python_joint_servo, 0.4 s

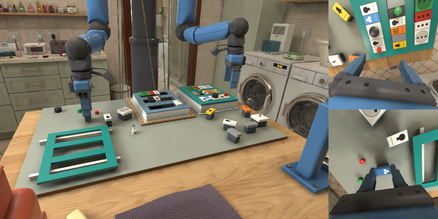R joints 5 -1 92 0 -91 79, 429 -247 58, 0 0 -100, 99 11 0, 43. L joints 28 -11 114 0 -103 52, 330 350 123, 0 0 -100, -98 17 0, 94. Torso joints 830. Base. Camera 1164 -70 386, -90 14 -41, 14 99 2
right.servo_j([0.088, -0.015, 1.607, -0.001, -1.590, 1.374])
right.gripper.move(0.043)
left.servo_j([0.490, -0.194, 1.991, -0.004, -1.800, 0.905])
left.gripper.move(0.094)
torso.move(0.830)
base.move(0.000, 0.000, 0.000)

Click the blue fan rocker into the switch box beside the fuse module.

right.servo_j([-0.001, -0.021, 1.799, -0.002, -1.777, 1.463])
right.gripper.move(0.031)
left.servo_j([0.491, -0.193, 1.990, -0.004, -1.800, 0.904])
